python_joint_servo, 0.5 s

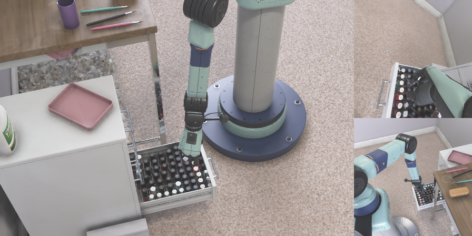R joints 44 102 -3 72 -30 -17 10, 353 -309 290, -26 8 -96, 88 -38 -27, 1, tips 17 38 125, 21 77 126, 5 32 91, -8 26 89, -19 33 95. Camera 1431 -485 1820, -63 7 -77, 16 99 -5
arm.servo_j([0.770, 1.788, -0.048, 1.254, -0.530, -0.296, 0.178])
arm.gripper.move(0.001)
arm.move_thumb(0.017, 0.038, 0.125)
arm.move_index(0.021, 0.077, 0.126)
arm.move_middle(0.005, 0.032, 0.091)
arm.move_ring(-0.008, 0.026, 0.089)
arm.move_little(-0.019, 0.033, 0.095)

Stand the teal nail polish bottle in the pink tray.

arm.servo_j([0.601, 1.935, -0.163, 1.102, -0.149, -0.304, 0.247])
arm.gripper.move(0.000)
arm.move_thumb(0.015, 0.039, 0.124)
arm.move_middle(0.005, 0.031, 0.080)
arm.move_ring(-0.008, 0.027, 0.079)
arm.move_little(-0.016, 0.030, 0.088)
